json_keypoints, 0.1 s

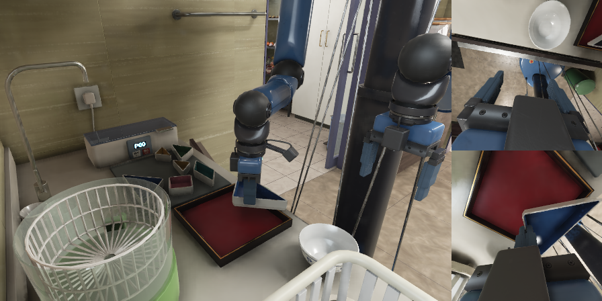R 429 -5 75, 0 0 -100, -70 -71 0, 3. L 275 230 186, 0 0 -100, 0 -100 0, 94. Base. Camera 800 427 473, -52 -74 -43, -82 58 -1
{"right": {"points": [429.0, -5.7, 195.4, 437.1, 2.8, 75.4, 421.1, -13.4, 75.4]}, "left": {"points": [274.7, 229.7, 305.6, 274.7, 172.7, 185.6, 274.7, 286.7, 185.6]}, "base": [0.0, 0.0, 0.000]}

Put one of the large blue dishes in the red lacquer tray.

{"right": {"points": [429.9, -7.4, 179.0, 436.7, -0.1, 59.0, 422.7, -14.3, 59.0]}, "left": {"points": [274.8, 229.7, 305.5, 274.7, 172.7, 185.5, 274.8, 286.7, 185.5]}, "base": [-0.1, 0.0, 0.000]}
